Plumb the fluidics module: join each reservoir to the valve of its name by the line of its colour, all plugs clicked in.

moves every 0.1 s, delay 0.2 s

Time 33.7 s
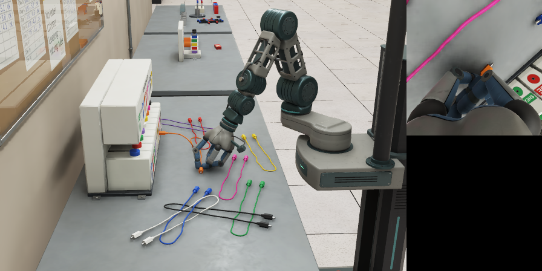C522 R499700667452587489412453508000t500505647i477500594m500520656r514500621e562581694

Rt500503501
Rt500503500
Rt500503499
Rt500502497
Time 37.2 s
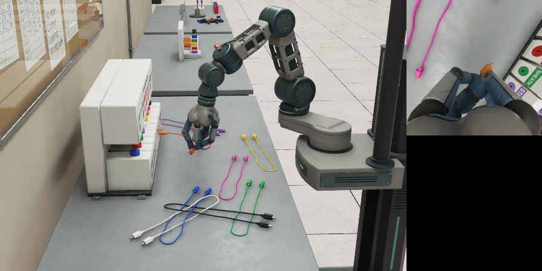C522 R492680670482598496413486548000t500505648i477500594m500521656r514500621e561580699

R478458503494536501500
R478456503494538501500
R478457503494538501500
R477458502494537502500
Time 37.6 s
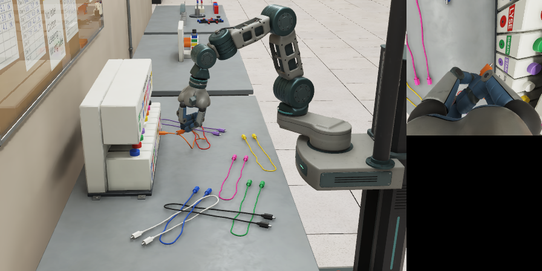C522 R483662672479598498450491586000t500505648i477500594m500521656r514500621e561578698

R479462502494534502500
R480470502495529502500
R477488501497519501500
R476504500498509501500
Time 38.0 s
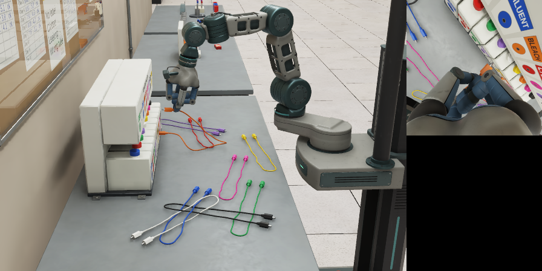C522 R474646673476597501498499600000t500505648i477500594m500521656r514500621e557579695

R479510500
R486506500
R492502499
hold
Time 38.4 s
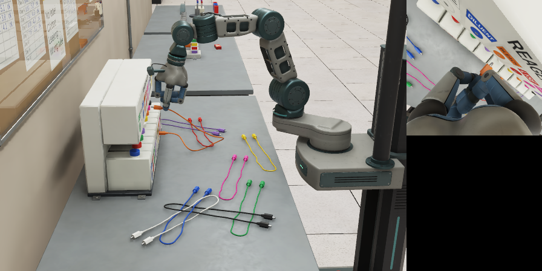C522 R465648673476597501506501600000t500505648i477500594m500521656r514500621e550581692

R499500500
hold
hold
R497499500500500498500
R494498500500501496500
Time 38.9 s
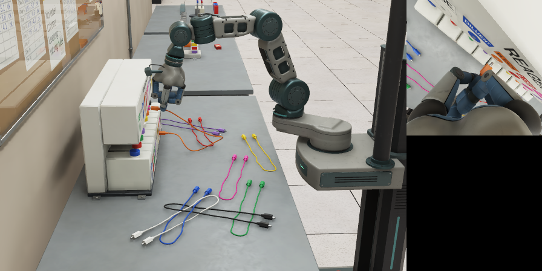C522 R464648673476597501506500600000t500505648i477500594m500521656r514500621e549581692

R492498500500501496500
R493499500
R494499500
R494499500500500502500
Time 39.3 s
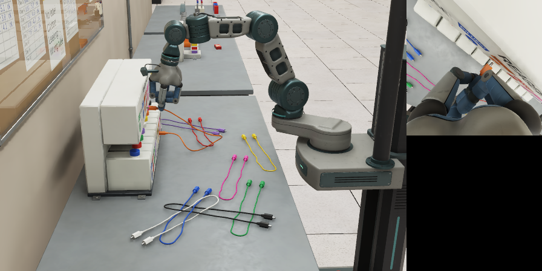C522 R462647673480598501507500600000t500505648i477500594m500521656r514500621e544583690

R495498500501500507500
R495497500501500511500
R493497500500500509500
R491499500
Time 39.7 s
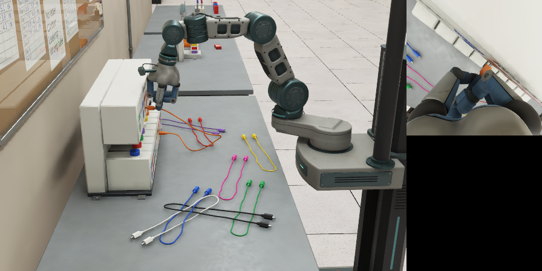C522 R460647673475597502507500600000t500505648i477500594m500521656r514500621e547582690

R491500499
R492500499
hold
R495501500500500501500
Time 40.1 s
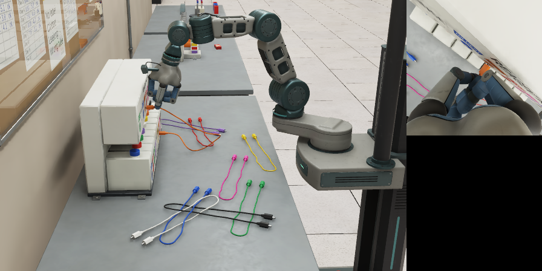C522 R459646672470595502507500600000t500505648i477500594m500521656r514500621e547582690

hold
hold
R498500500
R501500500
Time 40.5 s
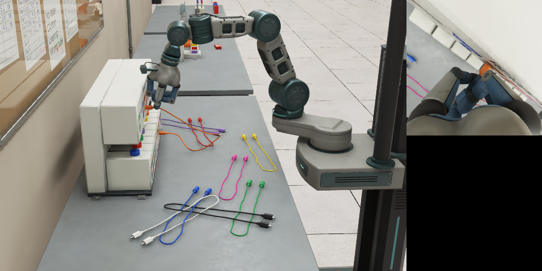C522 R459646672470595502507500600000t500505648i477500594m500521656r514500621e547582690

hold
hold
Rt500501500m500506499
Rm500508498
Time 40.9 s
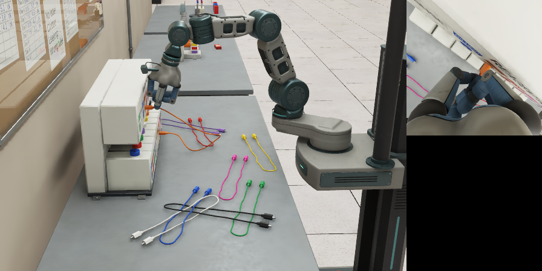C522 R459646673469595502507500600000t500505648i477500594m500521656r514500621e548582690

Rt500501499m500508498
Rm500506501
Rt500500499m500502502
hold
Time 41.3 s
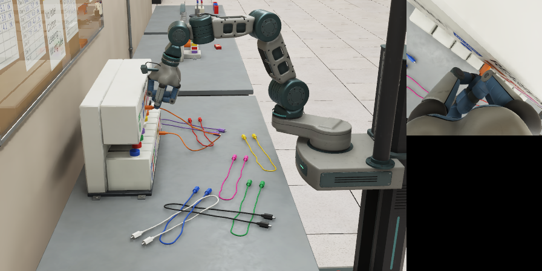C522 R459646672469595502507500600004t500506647i477500594m500529655r514500621e548582690

Rm500499502
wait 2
R504495500
R509489500
R518483500
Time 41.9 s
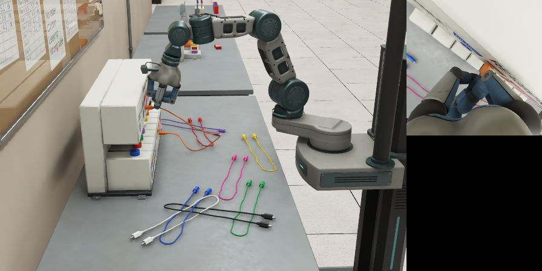C522 R459646673469595502507500600005t500505647i477500594m500529657r514500621e549581691

R525482502501499499500
R533485512504492497500
R536491523507483495500
R533497536511473491500
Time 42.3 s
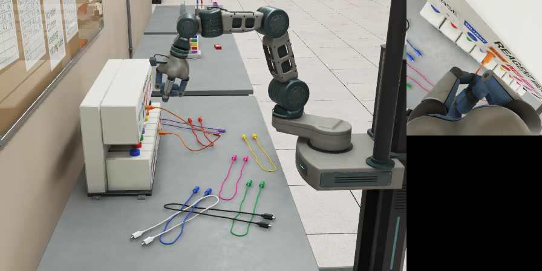C522 R470639674470595503502498600005t500505647i477500594m500529658r514500621e557578693

R528503544514466488500
R524507547514463486500
R524507549512463485500
R524506549511462485500
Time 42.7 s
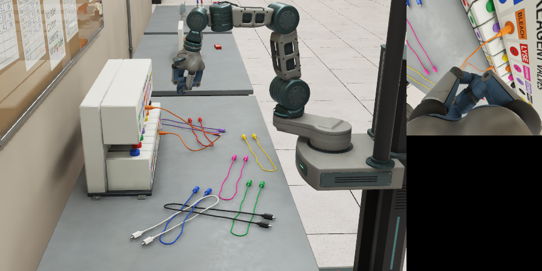C522 R483639692482598509456484588005t500505647i477500594m500529658r514500621e564577698

R524507549510462484500
R524508549508462483500
R524509548507462482500
R522513547506461481500
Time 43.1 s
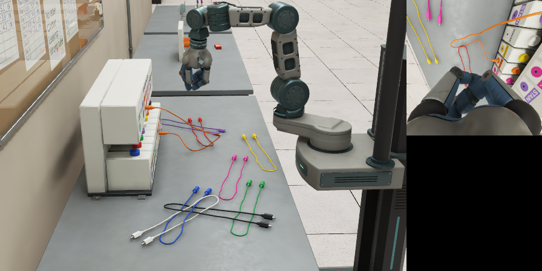C522 R494641713497599516413490548005t500505647i477500594m500529658r514500621e563577699

R519519543504460480500
R514528539503461479500
R510536535502462479500
R505544528499462479500
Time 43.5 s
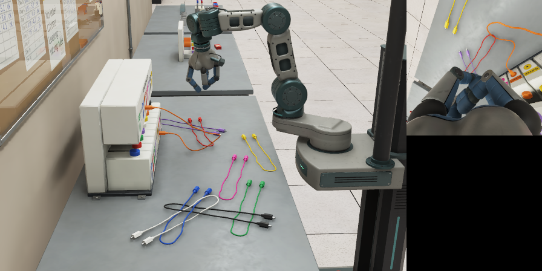C522 R503649732513596524401515492005t500505647i477500594m500529658r514500621e556578701

R501549523497463478500
R498551520496465478500
R497551518495467479500
R498546515495472483500
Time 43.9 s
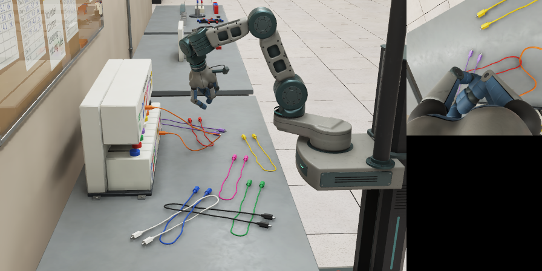C522 R504669742529591531430542443005t500505647i477500594m500529658r514500621e544584704

R499539512496479487500e477520507
R499529506498489493500
R499520502499496498500
R500511500
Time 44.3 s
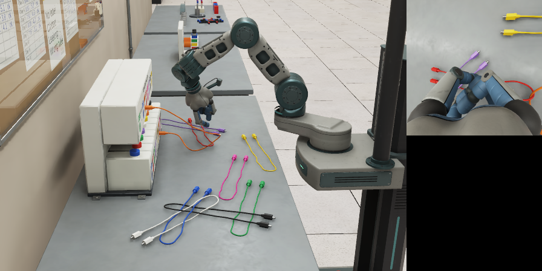C522 R504686748537586536460549423005t500505647i477500594m500529658r514500621e533592706

R500505500
hold
hold
hold
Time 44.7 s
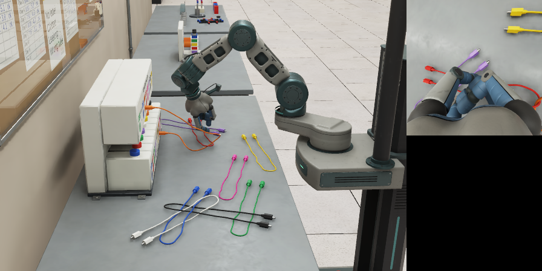C522 R504689748536586536461549422005t500505647i477500594m500529658r514500621e532593707

Rt500483510m500491501
Rt500480507m500486497
Rt500481506m500485496
Rt500481503m500484494
Rt500484503m500485494
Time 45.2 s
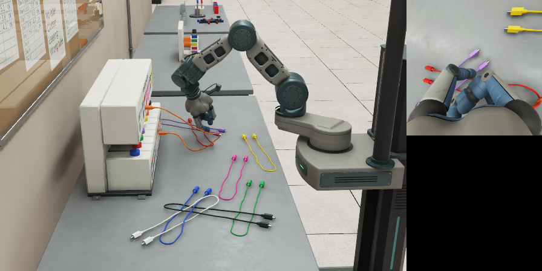C522 R504689748536586536461549422011t500487655i477500594m500517656r514500621e532593707

Rm500486494
Rm500487494
hold
hold
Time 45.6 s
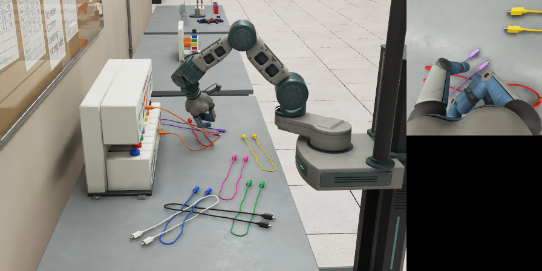C522 R504689748536586536461549422011t500472658i477500594m500501649r514500621e532593707

R500505499i500500503r503500495
R499511498
R499516498
R499519498500501500500r503500495
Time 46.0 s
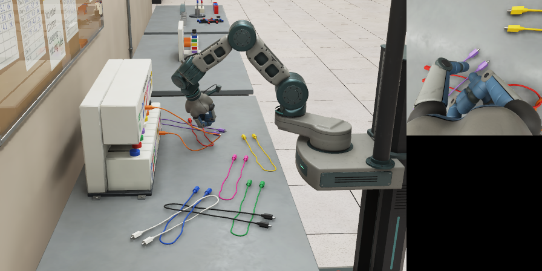C522 R504691747536586536461549422006t500471658i477500594m500496647r514500621e531594707

R499518499
R500514499
R500510500
R500506500
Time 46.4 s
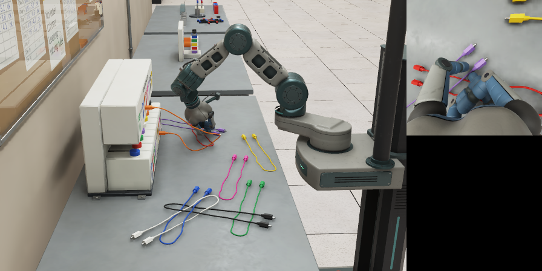C522 R503699747537586536460549423006t500471658i477500594m500496647r514500622e528597707

hold
hold
hold
Rt500504501
Rt500506499
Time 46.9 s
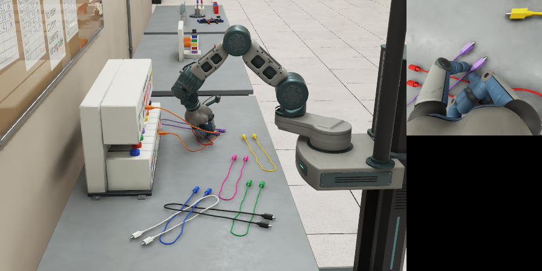C522 R503700747536586536460549422005t500472658i477500594m500495646r514500622e528597708

Rt500511496
Rt500511496
Rt500510495
Rt500510495
Rt500510495
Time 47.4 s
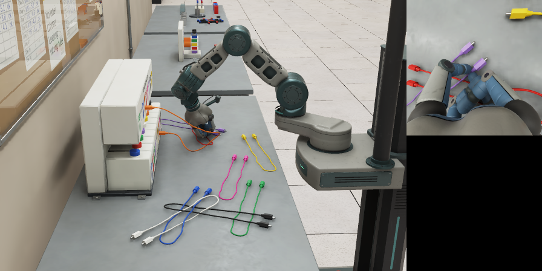C522 R503700747536586536460549423000t500479656i477500594m500496647r514500622e528597708

Rm500501501
hold
hold
hold
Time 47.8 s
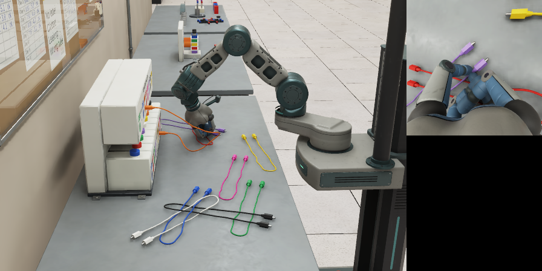C522 R503700747537586536460549423000t500481655i477500594m500496646r514500622e528597708

R500501500
R500497500
R500491500499501502500
R500485498498503505500
R501483497496506509500t500509496m500499500
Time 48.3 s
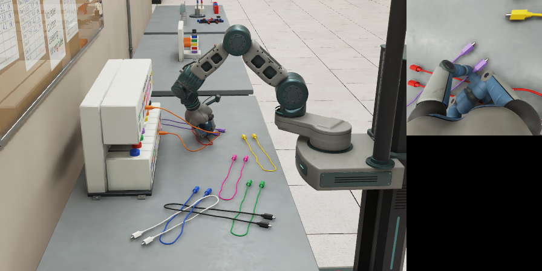C522 R503698747536587535459548423000t500482655i477500594m500497647r514500622e529596708

R501483497494508511500t500509495
R501484497493509512500m500498500
R501485497492509512500t500509495
R501486497492509511500
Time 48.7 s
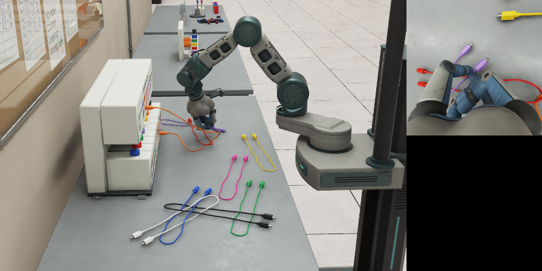C522 R503691745525593525445535425000t500483655i477500594m500497647r514500622e540588711

R501488497493508509500
R500492498495506506500
R500496499497503503500
hold
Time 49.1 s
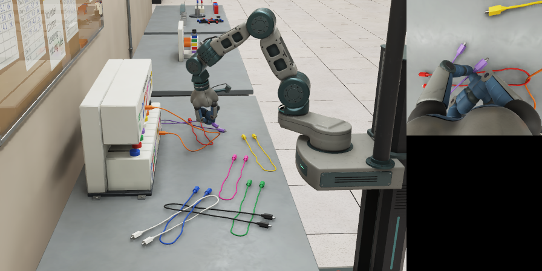C522 R503686744514598514432520429000t500482655i477500594m500497647r514500622e550583715

hold
hold
R505500500500503501500i499500504m500499500r506500489
R512500500500507503500m500499499
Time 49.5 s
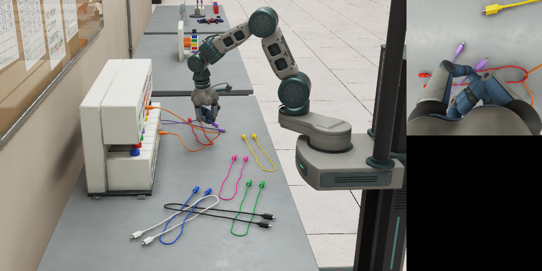C522 R503686743514598513432519429000t500482655i477500594m500497647r514500622e551583715

R525500500500513505500
R535499499501520507500t500510495m500498499e538489502
R542498491500529510500m500497499
R543496481499535512500m500496499
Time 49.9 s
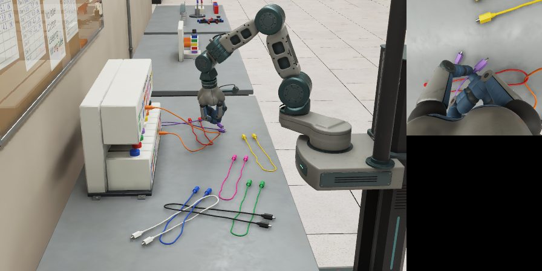C522 R513686743509599512418514444000t500483655i477500594m500497647r514500621e562579716

R534495466498538512500
R523494456496538511500e549497484
R512494453496534509500e540501496
R505493455495529507500e529501509
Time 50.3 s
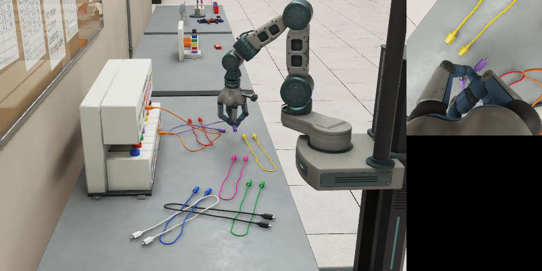C522 R527684730496600508400496495000t500483655i477500594m500497647r514500621e585576709

R502493453494527507500e522501516
R502493449494529508500e516501517
R502492445493531508500e510501515
R502492444491532508500e502500512
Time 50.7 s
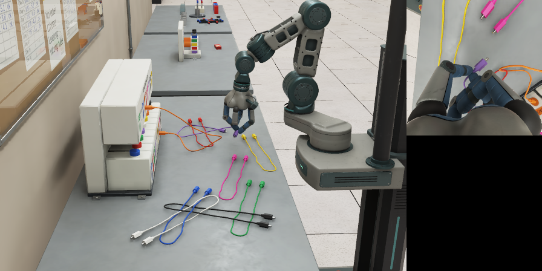C522 R529682710487599506409486538000t500483655i477500594m500497647r514500621e596576714

R498492445490533508500e493500508
R492493447489534508500e485498499
R479494456487535508500m500499499e481497487
R465496472486536508500e479499480
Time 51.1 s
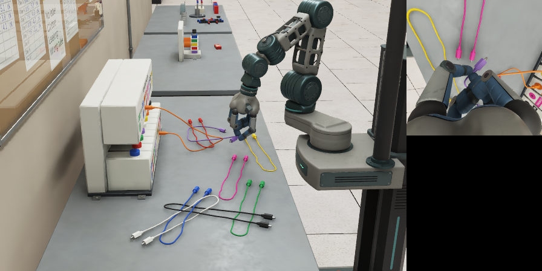C522 R527678686476597502440484578000t500482655i477500594m500497648r514500621e594576718

R452499486487532507500
R445503494489525506500
R444506498492517505500
R444509500495510503500
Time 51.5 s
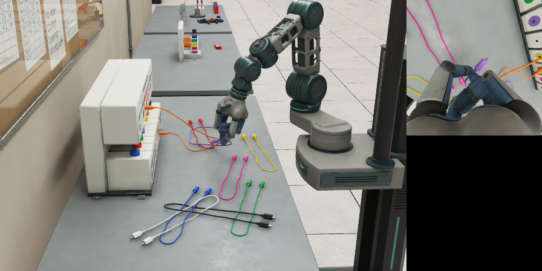C522 R509678678467594498483496599000t500483655i477500594m500498648r514500621e582577709

R445511500498505502500
R447513499
R454515500500500501500
R463518500
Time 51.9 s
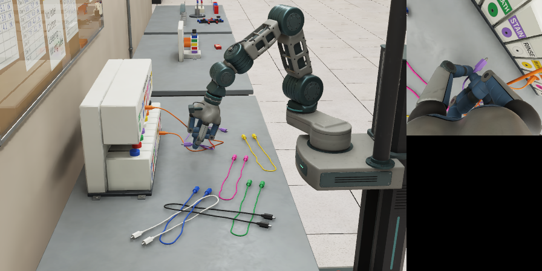C522 R486682678464593497493500600000t500483655i477500594m500498648r514500621e564581702

R472517501
R479512501
R486507501
R492503500
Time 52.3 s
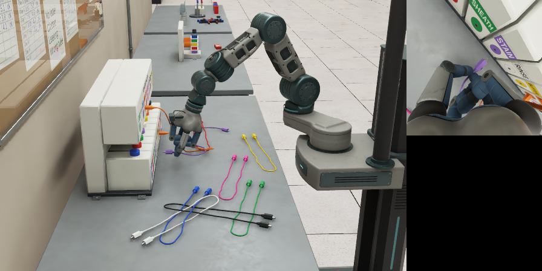C522 R473689678464593497493500600000t500483655i477500594m500498648r514500621e552586699

hold
hold
R500500500
hold
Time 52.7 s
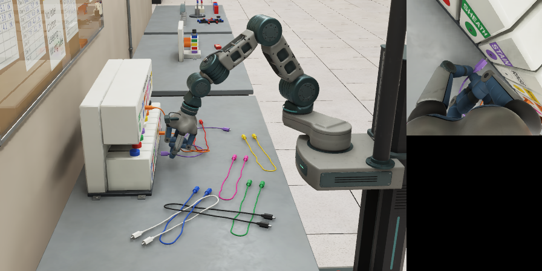C522 R471690678464593497493500600000t500483655i477500594m500498648r514500621e550587698

hold
hold
hold
hold
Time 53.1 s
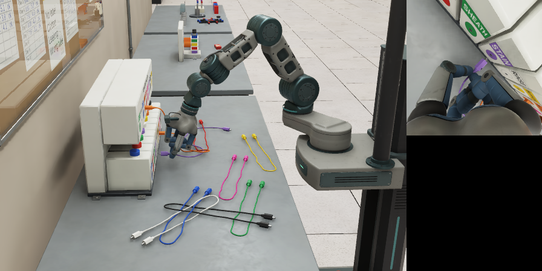C522 R471690678464593497493500600000t500483655i477500594m500498648r514500621e550587698

hold
hold
R498499499500501502500
R496498499500501504500
R494498499
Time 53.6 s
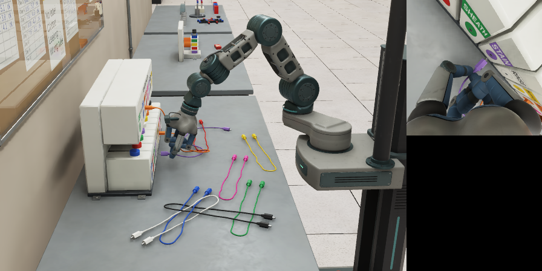C522 R471690678464593497493500600000t500483655i477500594m500498648r514500621e550587698

R494498500500501501500
R493498500
R493497499500500501500m500497499
R492497499m500495498
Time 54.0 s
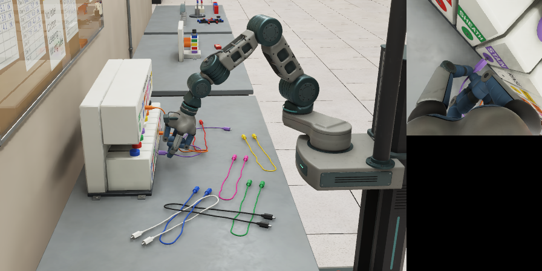C522 R468689677461592498494500600000t500483655i477500594m500498648r514500621e549587697

R490497499m500493497
R488497499t500510495m500492496
R487497499m500492496
R489499499m500491495
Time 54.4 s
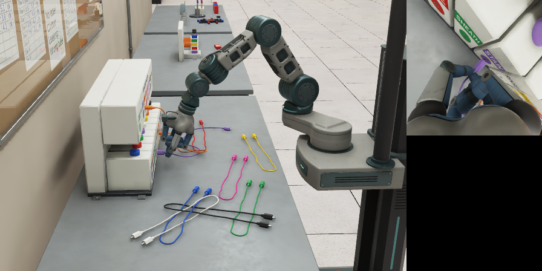C522 R467688677461592498494500600000t500483655i477500594m500498648r514500621e548588697

hold
R494499499m500498498
R497499499500499501500m500497496
R500499499500499501500m500496496
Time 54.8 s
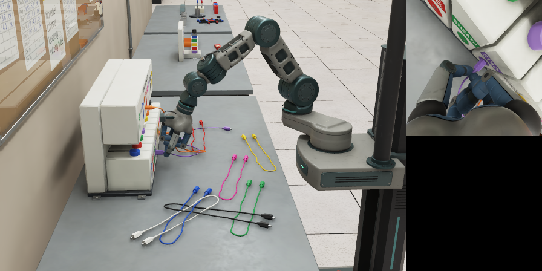C522 R466688677461592498494500600000t500483655i477500594m500497648r514500621e548588697

R502499500m500494495
R502499501m500491494
hold
Rm500495498
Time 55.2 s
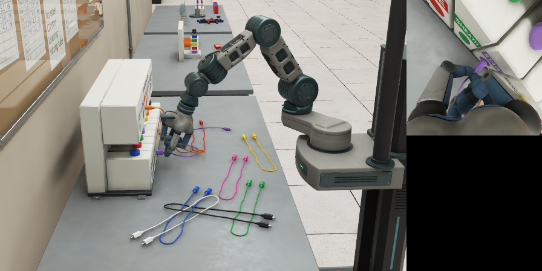C522 R467688677460592498493499600000t500484655i477500594m500499648r514500621e549587697

Rm500497499
Rt500490502
Rt500488503
Rt500489502m500498499
hold
R500501499
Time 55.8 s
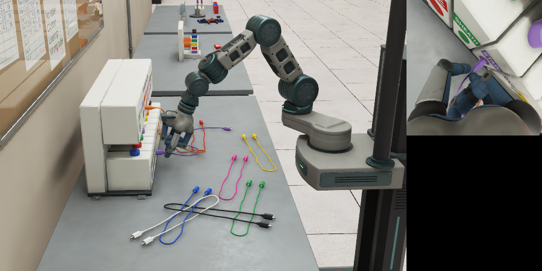C522 R467688678460592498493499600006t500473658i477500594m500497648r514500621e549587698

hold
R500500499
hold
R500500499
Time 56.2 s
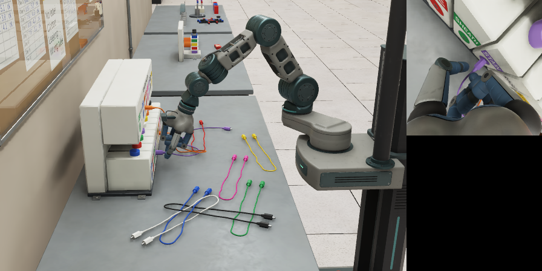C522 R467688678460592498493500600007t500471657i477500594m500498648r514500621e549587698

hold
hold
R504495500r509500484
R509490500
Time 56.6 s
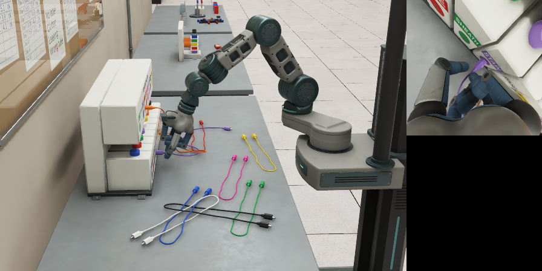C522 R467688677460592498493500600007t500471657i477500594m500497648r514500621e549587697

R517486501
R525485501r508500484
R537486501
R547488501
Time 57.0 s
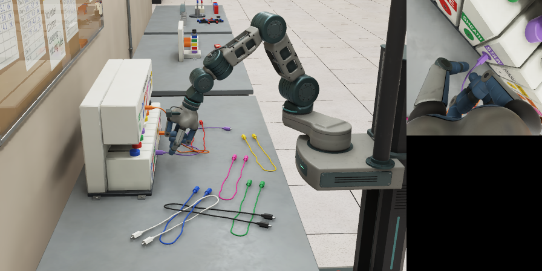C522 R474683677460592498493500600006t500471657i477500594m500497647r514500621e556583699

R551488502
R551487502500501500500
R552489502499503499500
R553491501498505499500
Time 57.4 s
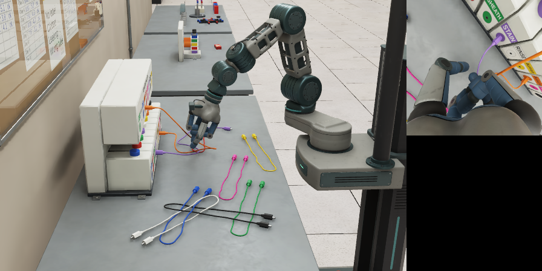C522 R495677678459591498493500600006t500471657i477500594m500496647r514500621e575577706

R553495502497509500500
R552498504496512500500e539500521
R547501515494515500500e542500519
R542502527493517500500e546500516
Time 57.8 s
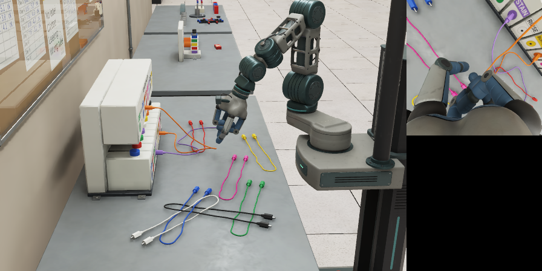C522 R517675679458591498505504600006t500471657i477500594m500496647r514500621e592576716

R525503539493517500500e544500507
R510504548493516500500e537500499
R502505552494514501500e527500494
R499505553494514501500e518500492
